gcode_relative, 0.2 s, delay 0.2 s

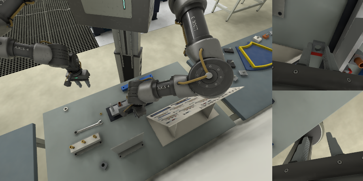R 301 -170 118, 0 0 -100, 24 -97 0, 42. L 391 183 70, 2 -2 -100, -73 -68 0, 27. Base. Camera 649 246 741, -52 -13 -85, -22 97 -1

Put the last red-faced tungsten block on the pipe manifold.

T1 G91 G1 X-0.1 Y-2.7 Z-0.9
T2 G91 G1 X-6.3 Y-22.0 Z16.7 A-0.6 B-1.6 C19.6 S0.0
